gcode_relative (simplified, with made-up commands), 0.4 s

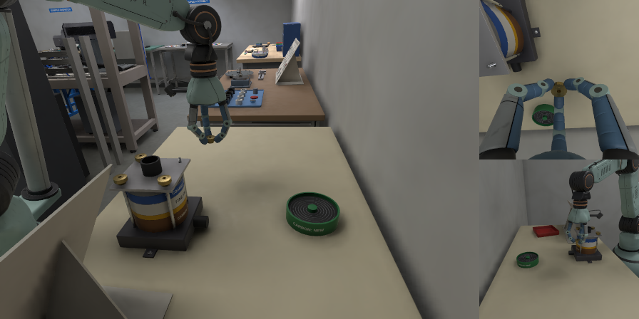R 399 191 168, -1 -1 -100, 67 75 -2, 20, tips 0 -18 146, 15 9 146, -16 9 146. Base. Camera 500 -430 431, -4 88 -47, 100 2 -5

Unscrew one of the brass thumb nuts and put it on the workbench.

G91 G1 X7.4 Y12.7 Z-96.3 A-0.2 B0.0 C-36.9 S4.5
M100 (index) 1.1 -0.1 0.0
